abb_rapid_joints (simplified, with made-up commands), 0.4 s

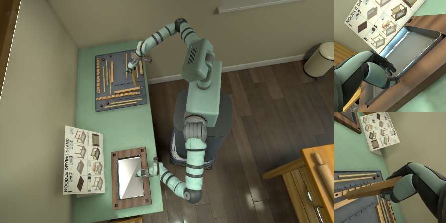R joints 48 74 -53 111 84 -43 7, 497 -231 1072, 26 1 -96, 61 77 17, 16, tips 12 21 104, 18 48 107, 3 52 105. L joints -13 68 -30 113 9 -51 98, 324 427 855, 13 5 -99, -94 -30 -14, 12, tips 13 -27 104, 19 -52 105, 4 -52 105. Torso joints 371. Base. Camera 35 586 2300, 12 -40 -91, -99 -15 -6
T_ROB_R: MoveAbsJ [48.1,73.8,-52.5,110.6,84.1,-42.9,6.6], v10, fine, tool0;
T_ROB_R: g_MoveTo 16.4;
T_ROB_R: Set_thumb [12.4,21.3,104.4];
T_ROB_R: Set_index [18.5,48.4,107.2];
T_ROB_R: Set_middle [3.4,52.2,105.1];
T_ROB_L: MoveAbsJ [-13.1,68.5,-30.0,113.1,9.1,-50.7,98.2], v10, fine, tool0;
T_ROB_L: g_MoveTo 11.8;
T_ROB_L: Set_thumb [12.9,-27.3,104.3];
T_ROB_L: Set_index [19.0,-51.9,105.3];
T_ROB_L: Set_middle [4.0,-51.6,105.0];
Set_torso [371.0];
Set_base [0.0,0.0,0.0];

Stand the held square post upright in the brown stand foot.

T_ROB_R: MoveAbsJ [48.0,73.7,-52.6,110.5,84.0,-42.8,6.6], v10, fine, tool0;
T_ROB_R: g_MoveTo 1.4;
T_ROB_R: Set_thumb [14.4,31.9,102.1];
T_ROB_R: Set_index [17.3,38.8,104.2];
T_ROB_R: Set_middle [3.5,52.1,105.0];
T_ROB_L: MoveAbsJ [-13.9,72.8,-28.6,117.4,12.6,-53.0,99.7], v80, fine, tool0;
T_ROB_L: g_MoveTo 13.3;
T_ROB_L: Set_thumb [13.0,-26.0,104.4];
T_ROB_L: Set_index [19.0,-52.9,105.4];
T_ROB_L: Set_middle [4.0,-52.3,105.1];
Set_torso [371.9];
Set_base [0.1,0.1,0.0];
